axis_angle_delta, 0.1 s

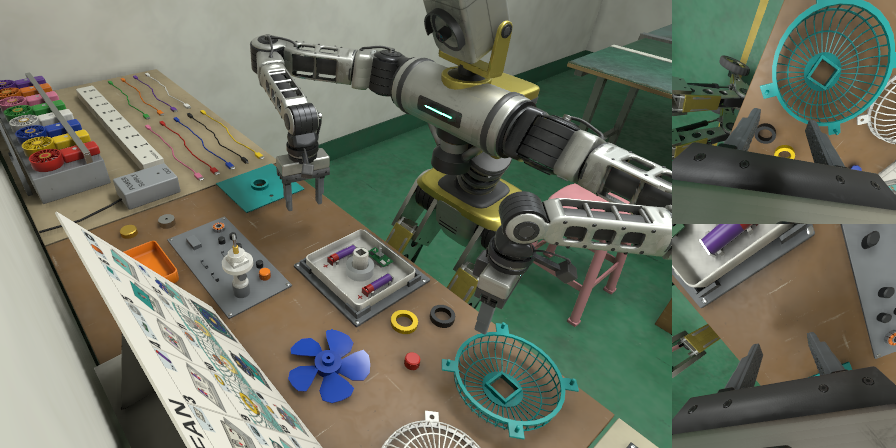R 341 -167 78, 0 1 -100, 97 -25 0, 63. L 286 324 100, 0 0 -100, 96 27 0, 64. Base. Camera 845 585 718, -49 -61 -62, -79 61 2

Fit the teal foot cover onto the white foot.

right position: -0.1 -6.6 -0.6; rotation: -0.14 0.07 0.99 4.6
left position: 0.0 0.0 0.0; rotation: 1.00 0.03 -0.08 0.1
base: 0.0 0.0 0.0
